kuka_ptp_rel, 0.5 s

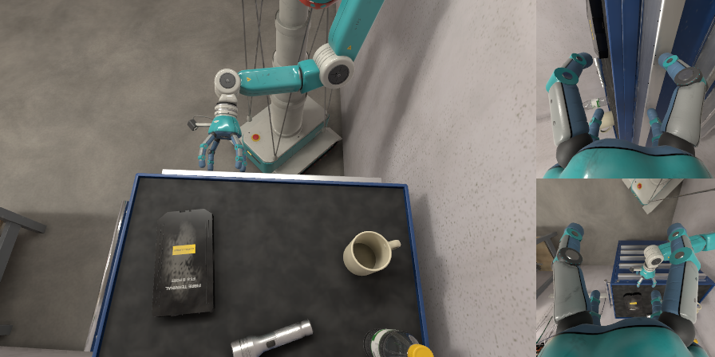R joints 96 20 -52 80 94 -112 -9, 418 6 460, 0 0 -100, 0 100 0, 126, tips 0 -73 123, 72 0 123, 0 72 123, -72 0 123. L joints 20 8 -26 83 -53 -79 124, 550 309 143, 66 68 -32, 34 -65 -68, 109, tips 0 61 123, 61 0 123, 0 -61 123, -60 0 123. Torso joints 595. Camera 697 661 880, -26 -31 -92, -74 67 -2

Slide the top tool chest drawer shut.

R: PTP_REL {A1 0.03, A2 -0.06, A3 -0.02, A4 -0.11, A5 -0.02, A6 0.01, A7 -0.06}
L: PTP_REL {A1 0.06, A2 -0.17, A3 0.24, A4 0.25, A5 -0.03, A6 -0.08, A7 0.06}
L: GRIP(112.0)
L: SET_thumb({thumb_x 0.0, thumb_y 2.8, thumb_z -0.2})
L: SET_index({index_x 1.9, index_y 0.0, index_z 0.0})
L: SET_middle({middle_x 0.0, middle_y -2.3, middle_z -0.1})
L: SET_ring({ring_x -3.3, ring_y 0.0, ring_z -0.6})
